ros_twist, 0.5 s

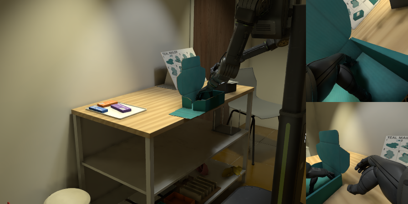R 462 -227 955, -7 71 -70, 92 31 22, 44, tips 13 11 104, 18 67 105, 4 68 105, -10 68 102, -23 69 92. L 429 -40 812, 2 0 -100, -99 16 -2, 81, tips 13 10 103, 18 -89 104, 3 -90 105, -10 -90 102, -24 -88 86. Base. Camera -521 1587 1339, 62 -73 -27, -76 -64 -1

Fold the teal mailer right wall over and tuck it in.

right_twist: {linear: {x: 0.067, y: 0.013, z: -0.038}, angular: {x: -0.01, y: -0.02, z: -0.05}}
right_gripper: {position: 0.044}
right_thumb: {thumb_x: 0.000, thumb_y: 0.000, thumb_z: 0.000}
right_index: {index_x: 0.000, index_y: 0.000, index_z: 0.000}
right_middle: {middle_x: 0.000, middle_y: 0.000, middle_z: 0.000}
right_ring: {ring_x: 0.000, ring_y: 0.000, ring_z: 0.000}
right_little: {little_x: 0.000, little_y: 0.000, little_z: 0.000}
left_twist: {linear: {x: -0.001, y: 0.000, z: 0.001}, angular: {x: 0.00, y: 0.00, z: 0.00}}
left_gripper: {position: 0.072}
left_thumb: {thumb_x: 0.000, thumb_y: 0.000, thumb_z: 0.000}
left_index: {index_x: 0.000, index_y: 0.000, index_z: 0.000}
left_middle: {middle_x: -0.001, middle_y: 0.003, middle_z: 0.001}
left_ring: {ring_x: 0.000, ring_y: 0.000, ring_z: 0.000}
left_little: {little_x: 0.000, little_y: 0.000, little_z: 0.000}
cmd_vel: {linear: {x: 0.000, y: 0.000}, angular: {z: 0.000}}
